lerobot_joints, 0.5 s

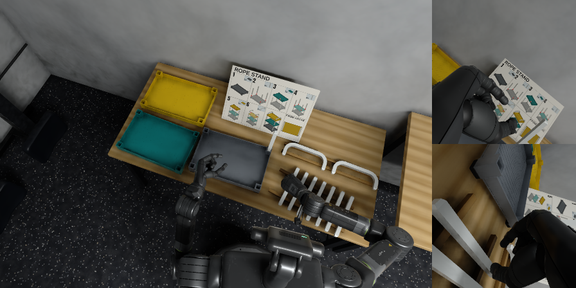R joints 58 53 -78 123 15 -52 9, 488 -152 73, 54 -26 -80, 44 90 0, 15, tips 16 26 124, 15 69 126, 7 44 74, -10 41 66, -22 39 59. L joints 12 13 10 143 36 -61 68, 473 171 319, 53 -82 -22, -85 -51 -13, 13, tips 15 -27 124, 15 -66 126, 6 -44 75, -10 -40 66, -22 -39 60. Torso joints 167. Base. Camera 43 155 1437, 41 4 -91, 8 -100 0
{"right_j1.pos": 58.3, "right_j2.pos": 53.2, "right_j3.pos": -77.8, "right_j4.pos": 123.2, "right_j5.pos": 14.9, "right_j6.pos": -52.1, "right_j7.pos": 8.5, "right_grip.pos": 16, "right_thumb_x.pos": 15.6, "right_thumb_y.pos": 25.8, "right_thumb_z.pos": 124.0, "right_index_x.pos": 15.1, "right_index_y.pos": 68.6, "right_index_z.pos": 125.7, "right_middle_x.pos": 6.5, "right_middle_y.pos": 43.7, "right_middle_z.pos": 74.0, "right_ring_x.pos": -9.6, "right_ring_y.pos": 40.5, "right_ring_z.pos": 65.7, "right_little_x.pos": -21.6, "right_little_y.pos": 39.3, "right_little_z.pos": 59.3, "left_j1.pos": 11.9, "left_j2.pos": 13.1, "left_j3.pos": 9.7, "left_j4.pos": 143.0, "left_j5.pos": 36.1, "left_j6.pos": -60.6, "left_j7.pos": 68.1, "left_grip.pos": 13, "left_thumb_x.pos": 14.9, "left_thumb_y.pos": -27.2, "left_thumb_z.pos": 124.2, "left_index_x.pos": 15.0, "left_index_y.pos": -66.3, "left_index_z.pos": 125.8, "left_middle_x.pos": 6.2, "left_middle_y.pos": -43.8, "left_middle_z.pos": 74.7, "left_ring_x.pos": -9.8, "left_ring_y.pos": -40.1, "left_ring_z.pos": 65.9, "left_little_x.pos": -21.6, "left_little_y.pos": -38.9, "left_little_z.pos": 59.6, "t1.pos": 167.3, "forward.pos": 0.0, "left.pos": 0.0, "turn_left.pos": 0.0}

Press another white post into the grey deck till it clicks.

{"right_j1.pos": 55.8, "right_j2.pos": 52.3, "right_j3.pos": -78.1, "right_j4.pos": 120.7, "right_j5.pos": 11.9, "right_j6.pos": -49.9, "right_j7.pos": 9.4, "right_grip.pos": 16, "right_thumb_x.pos": 16.1, "right_thumb_y.pos": 25.1, "right_thumb_z.pos": 124.4, "right_index_x.pos": 14.9, "right_index_y.pos": 68.6, "right_index_z.pos": 125.5, "right_middle_x.pos": 5.7, "right_middle_y.pos": 43.1, "right_middle_z.pos": 74.2, "right_ring_x.pos": -9.7, "right_ring_y.pos": 40.9, "right_ring_z.pos": 65.1, "right_little_x.pos": -21.3, "right_little_y.pos": 39.3, "right_little_z.pos": 59.0, "left_j1.pos": 11.9, "left_j2.pos": 13.1, "left_j3.pos": 9.7, "left_j4.pos": 142.9, "left_j5.pos": 36.1, "left_j6.pos": -60.6, "left_j7.pos": 68.1, "left_grip.pos": 14, "left_thumb_x.pos": 14.7, "left_thumb_y.pos": -27.3, "left_thumb_z.pos": 123.7, "left_index_x.pos": 14.3, "left_index_y.pos": -66.4, "left_index_z.pos": 125.1, "left_middle_x.pos": 6.1, "left_middle_y.pos": -43.7, "left_middle_z.pos": 74.6, "left_ring_x.pos": -9.4, "left_ring_y.pos": -40.2, "left_ring_z.pos": 66.1, "left_little_x.pos": -21.2, "left_little_y.pos": -39.2, "left_little_z.pos": 60.1, "t1.pos": 167.3, "forward.pos": 0.0, "left.pos": 0.0, "turn_left.pos": 0.0}
